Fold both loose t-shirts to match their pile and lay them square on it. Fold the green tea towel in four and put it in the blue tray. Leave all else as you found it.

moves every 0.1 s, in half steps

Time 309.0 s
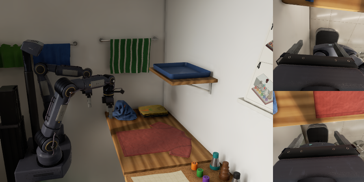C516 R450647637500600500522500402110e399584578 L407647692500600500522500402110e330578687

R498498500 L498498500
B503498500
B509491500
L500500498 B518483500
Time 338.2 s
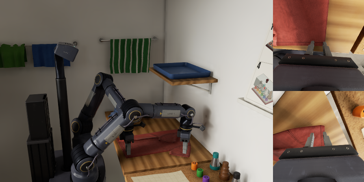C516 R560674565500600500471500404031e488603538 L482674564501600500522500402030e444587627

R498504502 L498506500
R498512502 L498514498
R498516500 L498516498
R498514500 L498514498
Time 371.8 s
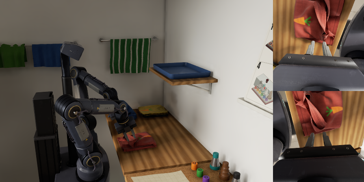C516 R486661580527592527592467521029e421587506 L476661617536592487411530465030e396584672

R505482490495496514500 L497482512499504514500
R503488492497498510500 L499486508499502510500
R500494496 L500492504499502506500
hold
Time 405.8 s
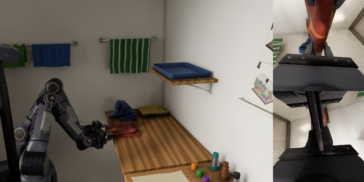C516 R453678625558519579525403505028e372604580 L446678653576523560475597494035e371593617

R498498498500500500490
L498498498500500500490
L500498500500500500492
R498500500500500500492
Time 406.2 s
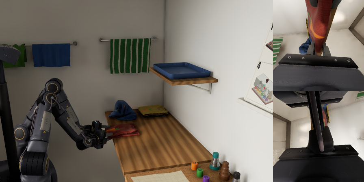C516 R453678625558519579525403505017e372603580 L446678653576523560475597494024e370592617

hold
hold
L498500498500500500503
R500498498500500500491 L498500498500500500491
hold
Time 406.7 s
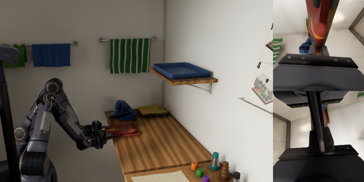C516 R453678625558519579525403505009e372603580 L446678652576523560475597494017e370592617

hold
hold
hold
hold
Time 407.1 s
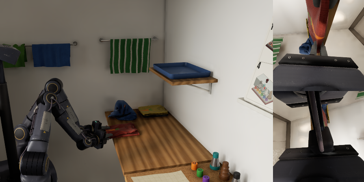C516 R453678625558519579525403505009e372603580 L446678652576523560475597494009e370592617

R498500498500500500495 L498498500500500500495
R498500498500500500495 L498498500500500500495
R498500498500500500495
hold
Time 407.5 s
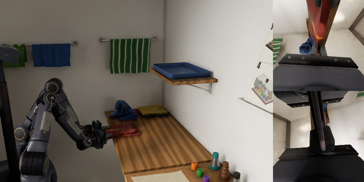C516 R453678625558519579525403505009e372604580 L446678653576523560476597494007e370592617

hold
hold
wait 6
R498488500498500502500 L498490498500500502500
R498474500498500504500 L498476498500500504500
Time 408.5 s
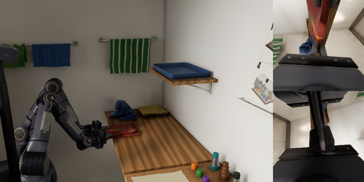C516 R453677625558520579525403506007e372603579 L446677653576523560475597494007e370592617

R498456498500500504500e494458455 L498458498500500504500
R500446498500500504500 L500446498500500504500
R504440500499500506500 L504440500499500506500
R510438503497500506500 L510438503499500506500e448474497
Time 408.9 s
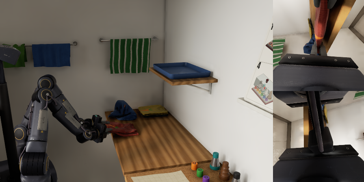C516 R453667625557523579529405506007e370593568 L447667653575527560471595494007e359586618

R518438502497500506500 L518440504499500506500
R524440502499500508500 L524438502499500506500
R526442505499500508500 L526440505499500506500
R527440507499500506500 L528440505499500506500
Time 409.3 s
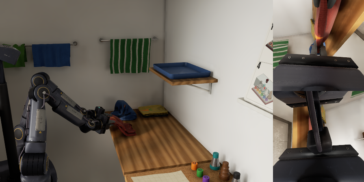C516 R457656626556527578534406508007e373585555 L451656654574531560467594493007e351583617

R530442505499500506500 L530442505499500506500
R530444505499500506500 L532444503499500506500
R529444507499500506500e526488458 L530444505499500508500
R527446507499500508500e523492466 L527446507499500508500
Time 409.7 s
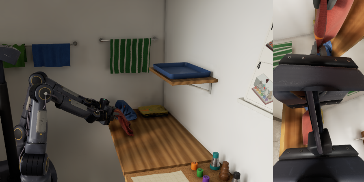C516 R465642628554530578539408509007e379581544 L459642655572536560461592492007e349582617

R530448505499500508500e527494469 L529446507499500506500
R532446505499500508500e529496473 L532446505499500508500
R533446507499500506500e519500492 L532448505499500508500
R533448507499500506500e500506524 L534450505499502508500
